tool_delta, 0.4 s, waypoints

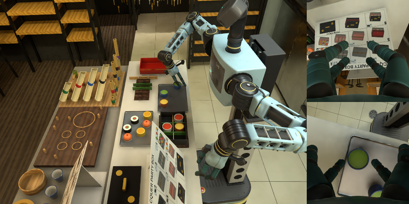R 121 1025 1324, 42 90 10, 23 0 -97, 112, tips 18 -79 124, 19 80 124, -19 36 131, -19 -35 131. L 140 777 486, -33 94 8, -24 0 -97, 34, tips 19 25 131, 19 -25 131, -19 -25 131, -19 25 131. Base. Camera 1898, -3 68 73, 100 5 0

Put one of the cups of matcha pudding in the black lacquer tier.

R498501502t500500500m500499499r500500500 L500500500500500500501t500500500i500500500m500500500r500500500 B500500500
